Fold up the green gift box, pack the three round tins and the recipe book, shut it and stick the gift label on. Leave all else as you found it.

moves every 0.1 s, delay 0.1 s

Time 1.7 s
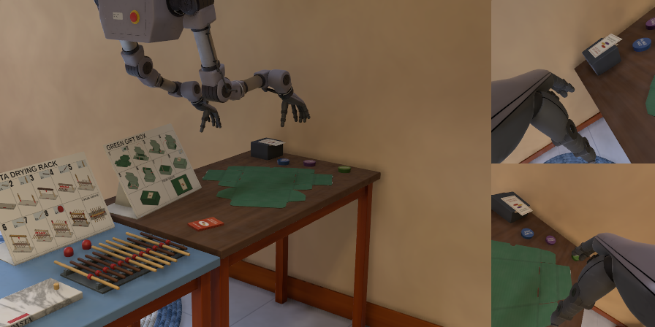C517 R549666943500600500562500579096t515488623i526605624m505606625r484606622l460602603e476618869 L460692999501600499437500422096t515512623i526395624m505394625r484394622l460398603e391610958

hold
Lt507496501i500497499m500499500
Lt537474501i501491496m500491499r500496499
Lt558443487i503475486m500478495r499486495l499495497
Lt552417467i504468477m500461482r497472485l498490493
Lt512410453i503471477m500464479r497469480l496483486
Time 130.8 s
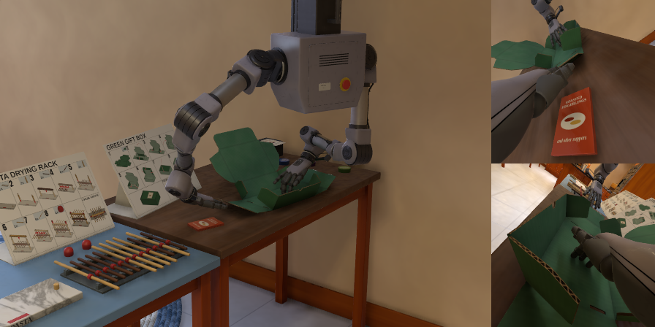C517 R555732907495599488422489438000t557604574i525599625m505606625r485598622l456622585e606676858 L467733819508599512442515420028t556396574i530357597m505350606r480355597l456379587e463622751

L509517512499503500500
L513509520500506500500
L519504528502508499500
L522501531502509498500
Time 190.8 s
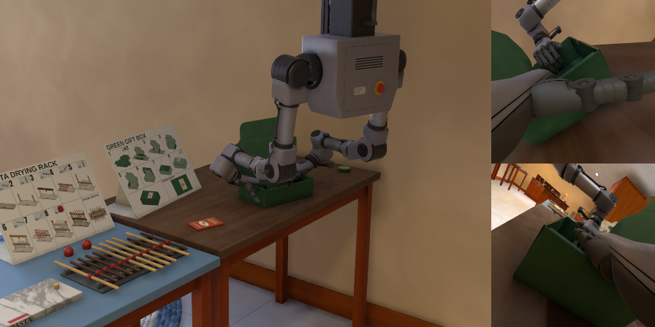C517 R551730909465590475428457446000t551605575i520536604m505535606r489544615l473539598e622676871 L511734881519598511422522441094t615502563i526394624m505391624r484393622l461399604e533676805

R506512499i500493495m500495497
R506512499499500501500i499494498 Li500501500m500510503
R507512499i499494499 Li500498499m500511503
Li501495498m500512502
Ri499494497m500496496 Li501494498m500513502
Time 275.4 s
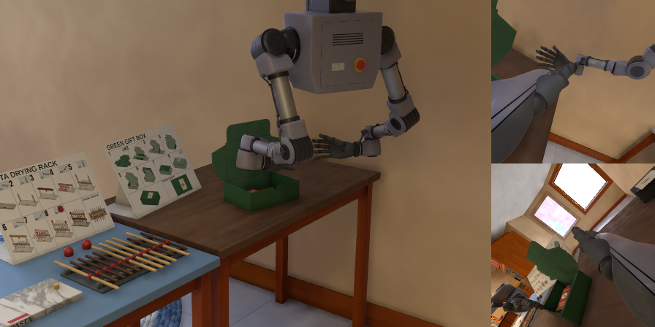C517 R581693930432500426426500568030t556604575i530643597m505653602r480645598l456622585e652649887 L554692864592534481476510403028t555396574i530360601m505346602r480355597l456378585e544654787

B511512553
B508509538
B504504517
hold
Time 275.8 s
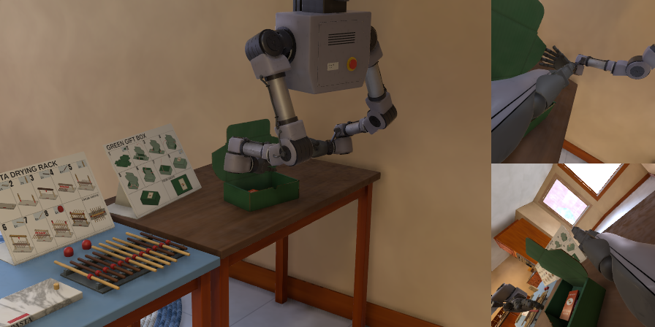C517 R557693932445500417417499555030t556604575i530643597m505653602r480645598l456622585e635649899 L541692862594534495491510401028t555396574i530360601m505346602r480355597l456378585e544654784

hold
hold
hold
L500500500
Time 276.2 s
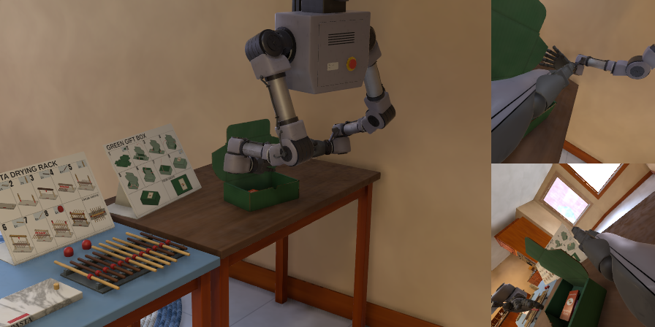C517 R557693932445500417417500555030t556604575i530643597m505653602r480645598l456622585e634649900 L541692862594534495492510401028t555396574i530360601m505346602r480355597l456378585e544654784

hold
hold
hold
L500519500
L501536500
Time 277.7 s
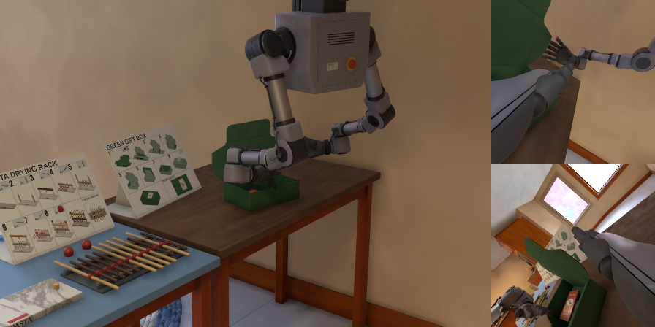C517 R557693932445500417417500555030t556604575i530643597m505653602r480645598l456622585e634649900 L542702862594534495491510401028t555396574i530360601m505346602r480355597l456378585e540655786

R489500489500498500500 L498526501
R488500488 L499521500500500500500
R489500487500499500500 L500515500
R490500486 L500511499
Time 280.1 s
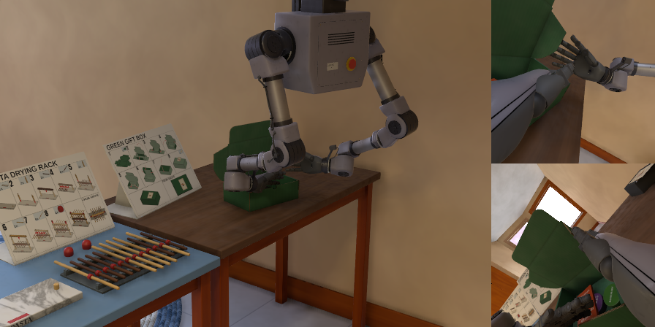C517 R546696894409501460460500591028t556604575i530641598m505652604r480645597l456622585e645646848 L541713863592540495490510401028t555396574i530359600m505346602r480355597l456378585e538656789

R531497519500498500500i500501500
R528497519499496501500
R518498513i500501499
hold
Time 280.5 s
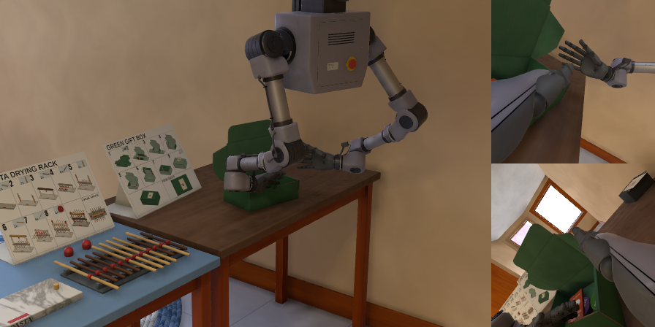C517 R558694901410501457457500590028t556604575i530642598m505651605r480645598l456622585e656642860 L541713863592540495490510401028t555396574i530359600m505346602r480355597l456378585e538656789

R500500499500500500500
hold
L502502497
R503500498500498500500 L501490497
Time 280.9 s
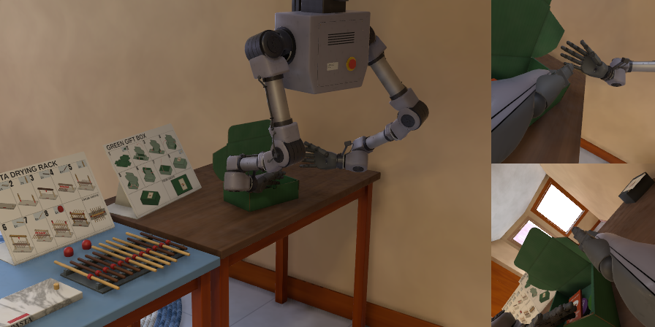C517 R560694902410500456456500590029t556604575i530643597m505651605r480645598l456622585e657641862 L541713863592540495490510401028t555396574i530359600m505346602r480355597l456378585e538656789

R507500496500496500500 L500477497
R510500495500494500500 L497473497500499493500
R511501494500493500500 L494478495500498495500
R511501494500492500500 L486484488499495494500
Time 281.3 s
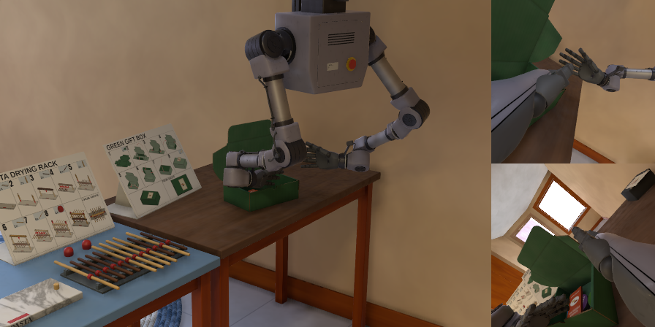C517 R563694901413500451451500587029t556604575i530643597m505651605r480645598l456622585e658640863 L540705862594535495491510401029t555396574i530359600m505346602r480355597l456378585e538656786

R513501493499492500500 L478487481499491492500
R513500493499492500500 L471490474499488490500
R513500493500491500500 L466492470499486489500
R513500494500491500500 L462493467498484488500
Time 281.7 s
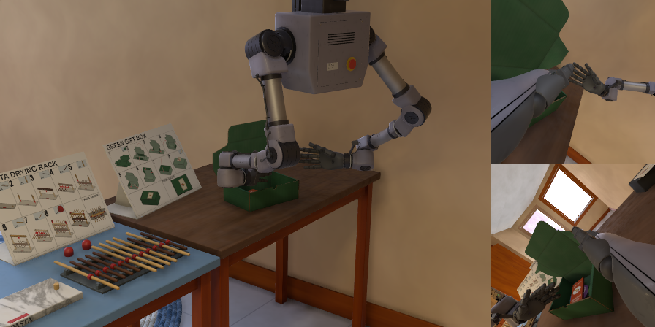C517 R568694898418500442442501582029t556604575i530643597m505651605r480645598l456622585e661639866 L533699856596526505503509400029t555396574i530359600m505346602r480355597l456378585e530654773

R512500494500491500500 L460494466498483488500
R511501494500491500500 L459495467499483488500
R509501495500490500500 L461497470499485489500
R507500497500490500500 L464497475499487490500
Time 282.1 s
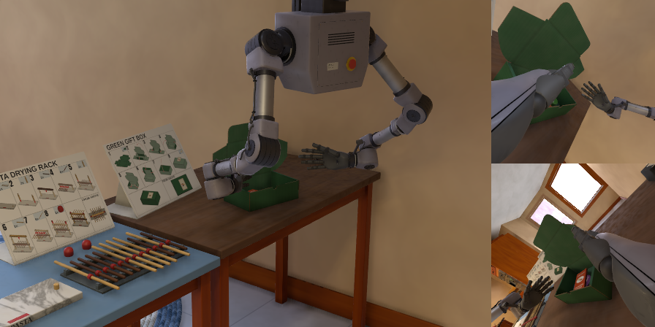C517 R573694895426500432432501574029t556604575i530643597m505651605r480645598l456622585e662637870 L517696843596511526526505404029t555396574i530359600m505346602r480355597l456378585e514646754

R505500498500490500500 L469497482499490492500
R502500499501490501500 L475498490499493495500
R496501497502489501500 L479499497
R486501490504487500500 L482498502500499499500
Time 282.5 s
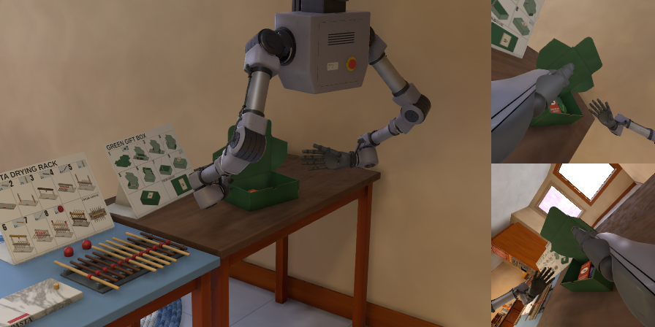C517 R576694893437500423423500563029t556604575i530643597m505651605r480645598l456622585e661638873 L503694835592501540540500408029t555396574i530359600m505346602r480355597l456378585e504640748

R477502482507486499500 L483498504
R467503473510485499500 L482498506
R460504468511485499500 L482499506
R455505465512484499500 L481499508
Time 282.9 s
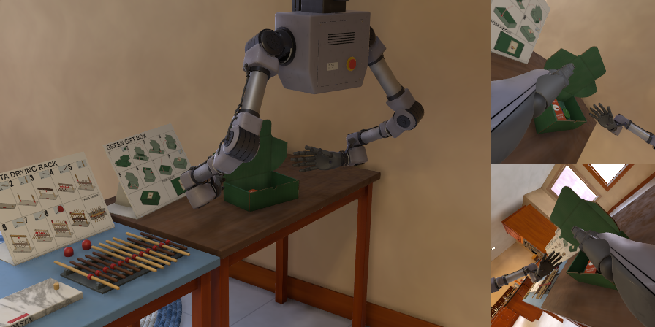C517 R568695886453508412412496547029t556604575i530643597m505651605r480645598l456622585e653644870 L496693837591500541541500409029t555396574i530359600m505346602r480355597l456378585e499640750

R455505464513485499500 L481499508
R456506464513486499500 L481499510
R461507467512488499500 L481499511
R468507474509490499500 L481499513
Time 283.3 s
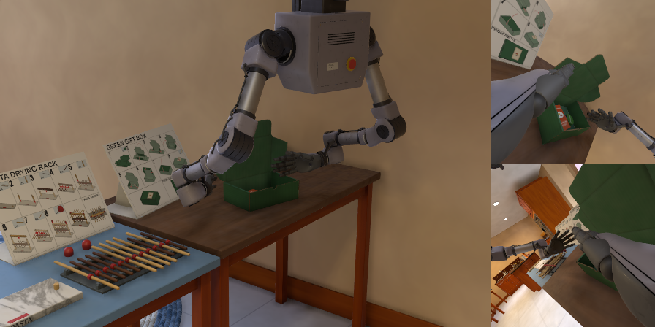C517 R551698871473524407404491526029t556604575i530643597m505651605r480645598l456622585e633653855 L488693840591500541541500409029t555396574i530359600m505346602r480355597l456378585e494641754

R478507482507493499500 L481499514
R489509491 L480500519500501500500
R496510496 L478501524500502500500i500499499
R499511500 L478500530500503500500
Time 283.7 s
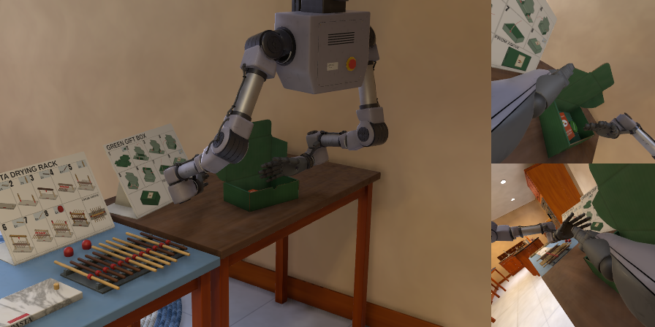C517 R541702862483533407402490515029t556604575i530643597m505651605r480645598l456622585e617655847 L480693846591500541541500409029t555396574i530359600m505346602r480355597l456378585e490644761

R500512501 L481500533500504500500
R500514500 L489500529500504500500i500499498
R500515500 L500500522500504500500
R501517499 L508500516500504501500
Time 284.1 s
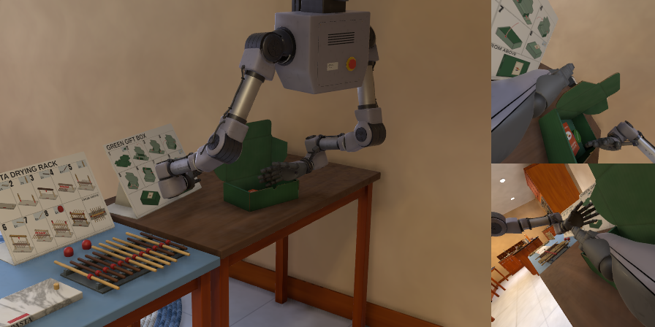C517 R541707862483533407402490515029t556604575i530643597m505651605r480645598l456622585e615656849 L472693858593500536536500407029t555396574i530358599m505346602r480355597l456378585e485649775

R501517500 L513500514500503501500i500500499
R500512500 L515500512500502500500
R502510498499500499500 L516501509i500499499
R502508498 L517501503500497500500i501496495
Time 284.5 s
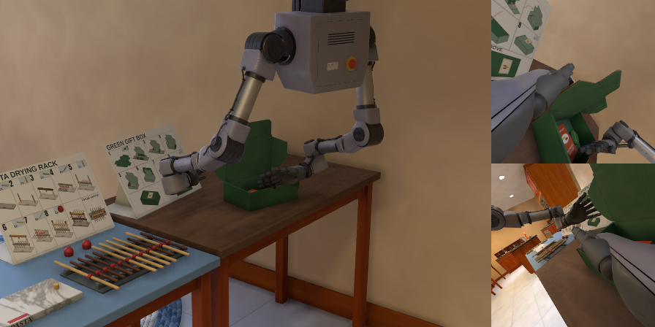C517 R540712863483537409402490515029t556604575i530643597m505651605r480645598l456622585e614656850 L477693865595500531531500405027t555396574i530361602m505346602r480355597l456378585e488651780

L518500497500493500500
L521501491500489500500
L522502489500486500500
L523502490500486500500
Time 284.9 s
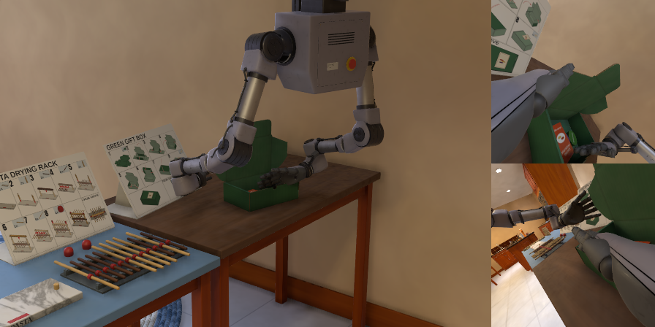C517 R540713863483540410402490514029t556604575i530643597m505651605r480645598l456622585e614656849 L484693864592500539539500408028t555396574i530360601m505346602r480355597l456378585e495651773

L524503491500486500500i500497496
L524503495500487500500i500497496
L525503496500487500500i500497496
L524502499500488500500i500498496
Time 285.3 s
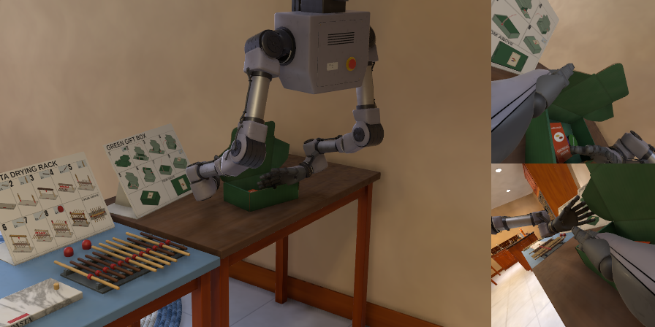C517 R540713863483540410402490515029t556604575i530643597m505651605r480645598l456622585e614656849 L493694862582500557557500418029t555396574i530358599m505346602r480355597l456378585e506649762

L525502501500488499500i500498496
L525502504500488499500i500499496
L524502506500488500500
L524502507500490500500i500502499
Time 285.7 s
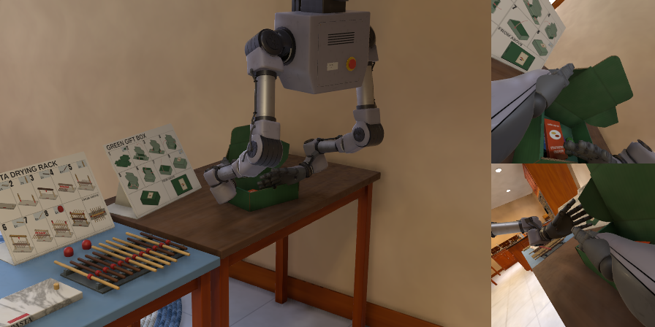C517 R540713863483540410402490514029t556604575i530643597m505651605r480645598l456622585e614656849 L501695862571500571571499429030t555396574i530355596m505346602r480355597l456378585e519647757

L524501508501493500500i500501500
L523501508501496500500i500501503r500502503
L519501507500498500500i500500502
L507500497r500503503
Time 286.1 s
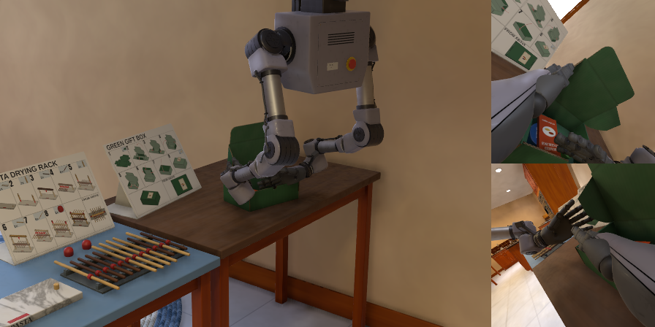C517 R540713863483540410402490514029t556604575i530643597m505651605r480645598l456622585e614656849 L510695866562500579579500438030t555396574i530356595m505345600r480353595l456378585e532647759

L493499486i500501502m500502503r500503503
L482499476m500503503
L477498473m500502501
L473497473500502499500m500501500r500500499
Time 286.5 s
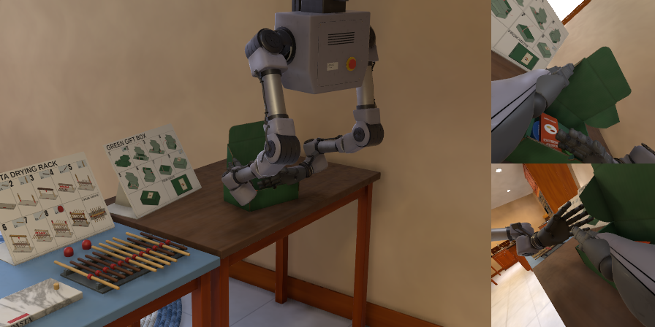C517 R540713863483540410402490514029t556604575i530643597m505651605r480645598l456622585e614656849 L509695861561500579579500439030t555396574i530356596m505346602r480356598l456378585e530645755

L474497476500503499500m500499499r500499499
L482498486501503500500
hold
hold
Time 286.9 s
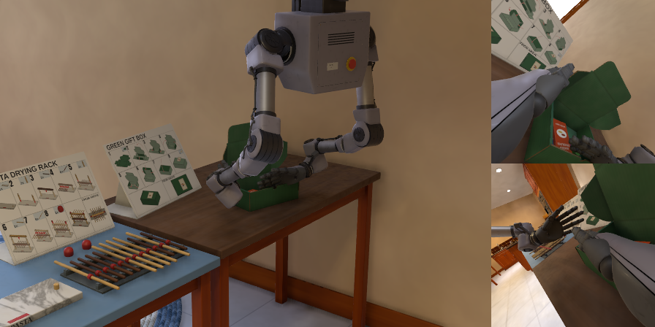C517 R540713863483540410402490514029t556604575i530643597m505651605r480645598l456622585e614656849 L499694852564500577577500436029t555396574i530357597m505346602r480356598l456378585e517641748

hold
hold
hold
R503492499492498501500 L499498502
R504479500 L497497505500499500500
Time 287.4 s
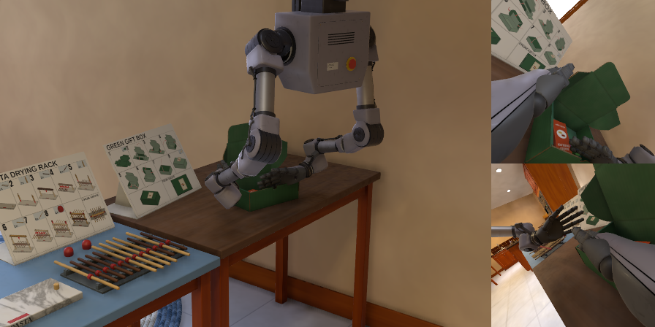C517 R540713863483540410402490514029t556604575i530643597m505651605r480645598l456622585e614656849 L499694852564500577577500436029t555396574i530357597m505347602r480356598l456378585e517642749

R505472503 L496496507
R508474507494501501500 L495496507499498500500
R517479514493503500500 L494495508
R526482523491506500500 L493495508500499500500
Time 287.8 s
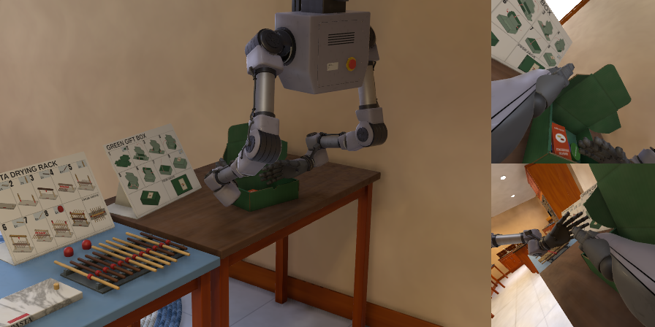C517 R542703864484534407401490514029t556604575i530643597m505651605r480645598l456622585e618656849 L497693854563500578578500437029t555396574i530357597m505347602r480356598l456378585e516642749

R536485532489510501500 L493495510501499500500
R542488536488513501500 L492494510
R545489538487514501500 L492494510500498500500
R545490539486515501500 L491494511
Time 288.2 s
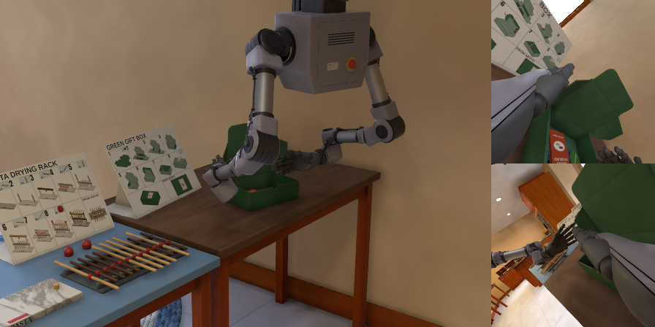C517 R555696876472521406404492527029t556604575i530643597m505651605r480645598l456622585e638652860 L494690858562500578578500438029t555396574i530357597m505347602r480356598l456378585e515643750

R542491536487516501500 L492494511500498500500
R537492531489517501500 L492494511
R528492522491517500500 L492494510500498500500
R518493514494516500500 L492494510
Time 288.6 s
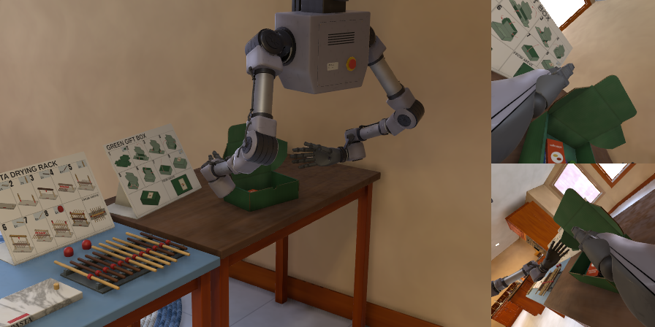C517 R571691891452505413412497548029t556604575i530643597m505651605r480645598l456622585e657641874 L491688862560500580580500440029t555396574i530357597m505347602r480356598l456378585e513644751

R504492510496516500500 L493494510500498500500
R490492510498516500500 L494495510500498500500
R477491516499517500500 L495495511500498500500
R468492522500518500500 L495495510500497500500
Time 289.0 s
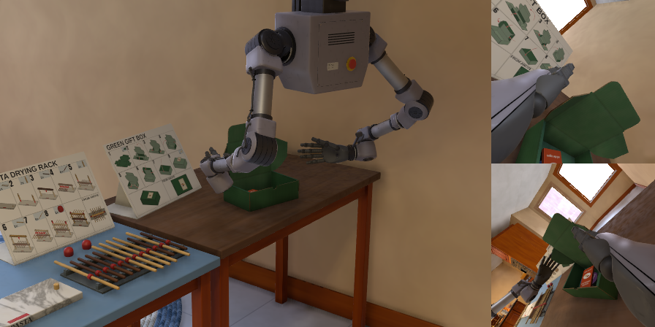C517 R573688897433501426426501567029t556604575i530643597m505651605r480645598l456622585e665635875 L488685866558500581581500442029t555396574i530357597m505347602r480356598l456378585e513645753

R460492528500519500500 L496495510500497500500
R455493530500519500500 L497496509500497500500
R455493529500518500500 L499497509500497500500
R456494527500518500500 L501498509500497500500
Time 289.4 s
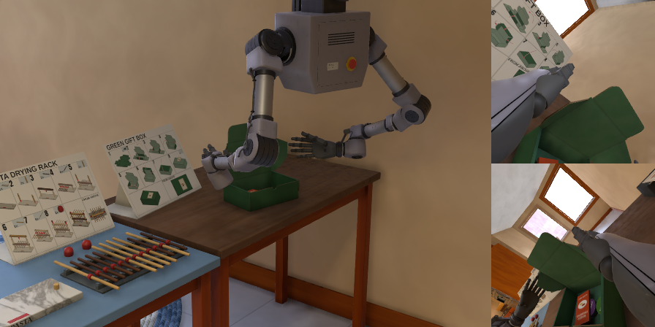C517 R558685908417500445445501583029t556604575i530643597m505651605r480645598l456622585e660639871 L486683871555500583583500445029t555396574i530357597m505347602r480356598l456378585e515646755

R464496521501517500500 L503499508500497500500
R470498514501515500500 L505499508500496500500
R474500501501512501500 L511500513500494500500
R475501490501510501500 L518501517501493500500
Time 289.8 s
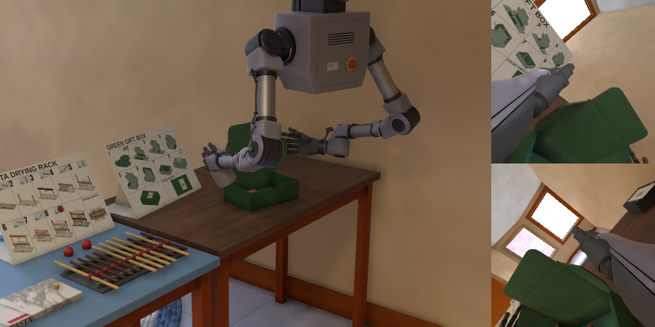C517 R542683918406500466466500594029t556604575i530643597m505651605r480645598l456622585e648647863 L486682874551500586586500449029t555396574i530357597m505347602r480356598l456378585e519648758

R480501484501508501500 L521501517501493501500
R485501481501506500500 L520501512501494501500
R490501481501504500500 L520501507501495501500
R493501481501504501500 L520501503501496501500
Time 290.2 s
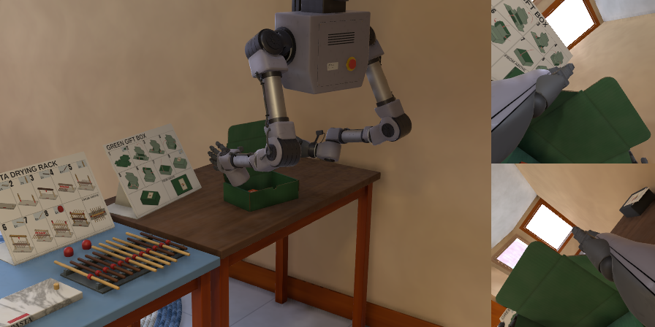C517 R533683913403499477477499597029t556604575i530643597m505651605r480645598l456622585e638650850 L494683881543499590590502457029t555396574i530357597m505347602r480356598l456378585e534650765

R493501483502504501500 L519502502501496501500
R492501485502505501500 L516502505502495501500
R490501488502505502500 L514502507502495501500
R489502489501505502500 L513501508502495501500
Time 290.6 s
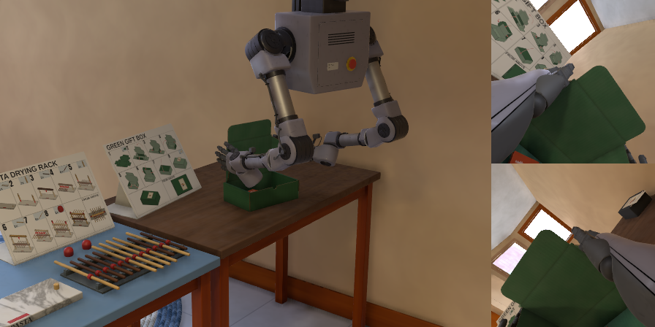C517 R530683906401499483483496599029t556604575i530643597m505651605r480645598l456622585e633649841 L501683882537498593593504464029t555396574i530357597m505347602r480356598l456378585e543649768

R490502491501504501500 L511501508501496501500
R490501492501502501500 L510501507501497501500
R492500493 L509500507
R493500494m500502497 L507500506
